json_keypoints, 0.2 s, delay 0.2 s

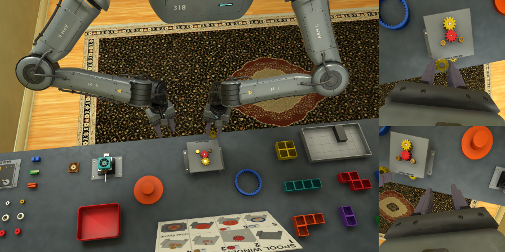R 275 -149 948, 28 11 -95, 38 -93 0, 44. L 282 38 906, 31 -11 -94, -35 -94 -1, 32. Base. Camera 768 -125 1942, -45 6 -89, 10 99 1
{"right": {"points": [242.0, -162.9, 1062.3, 263.2, -119.6, 947.8, 287.5, -179.3, 947.9]}, "left": {"points": [245.0, 50.9, 1019.6, 273.3, 13.7, 906.1, 291.4, 62.1, 906.5]}, "base": [0.0, 0.0, 0.000]}

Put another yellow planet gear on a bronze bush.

{"right": {"points": [242.1, -162.7, 1062.3, 263.3, -119.4, 947.8, 287.6, -179.1, 947.9]}, "left": {"points": [275.1, 54.6, 1019.7, 300.5, 23.1, 906.3, 312.6, 39.0, 906.4]}}
